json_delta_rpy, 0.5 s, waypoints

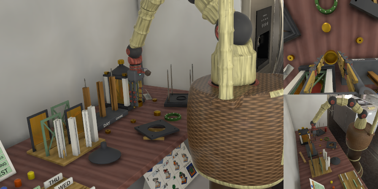R 680 -219 70, 1 0 -100, -7 100 0, 49. Base. Camera -476 1175 697, 60 -74 -31, -79 -61 -7

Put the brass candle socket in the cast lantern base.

{"arm": {"position": {"x": -0.8, "y": 0.8, "z": 205.8}, "rotation": {"roll": 0.1, "pitch": 0.3, "yaw": 0.0}, "grip": 0.28}, "base": {"forward": 0.1, "left": 0.1, "turn_left": 0.0}}
